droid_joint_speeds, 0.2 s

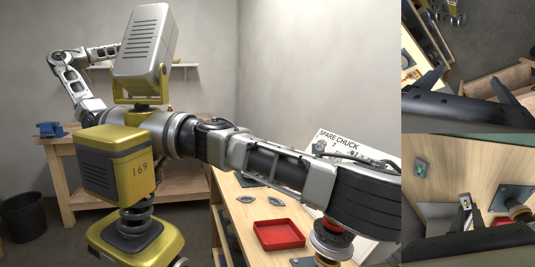R joints 90 115 -105 78 113 -76 -97, 190 -629 74, 20 27 -94, -82 57 0, 17. L joints -3 131 30 102 136 -101 29, 331 316 411, 0 0 -100, 0 100 0, 110. Torso joints 435. Base. Camera -373 -436 509, 82 49 -28, 51 -86 -3

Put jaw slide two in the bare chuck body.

[-0.01, 0.15, 0.83, 0.18, -0.24, -0.69, 0.55, 1.00, -0.01, 0.00, 0.00, 0.00, 0.00, 0.00, 0.00, 0.00, 0.001, 0.000, 0.000, 0.00]
